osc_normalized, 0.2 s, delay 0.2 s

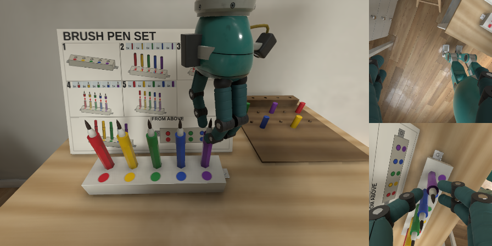R 336 -147 136, -1 -1 -100, -100 -1 1, 21, tips 0 -19 146, 12 18 147, -12 19 146. L 313 358 418, 0 -1 -100, 1 -100 1, 126, tips 0 75 145, 12 -74 147, -12 -74 147. Base. Head -24 37. Camera 188 -35 277, 73 -33 -60, -41 -91 0

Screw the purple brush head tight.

[0.000, 0.003, -0.008, 0.000, 0.002, 0.155, 0.68, 0.000, 0.000, 0.000, 0.000, 0.000, 0.000, 0.000, 0.000, 0.000, 0.000, 0.000, 0.000, 0.000, 0.000, 0.000, -1.00, 0.000, 0.000, 0.000, 0.000, 0.000, 0.000, 0.000, 0.000, 0.000, 0.000, 0.000, 0.000, 0.000, 0.000]
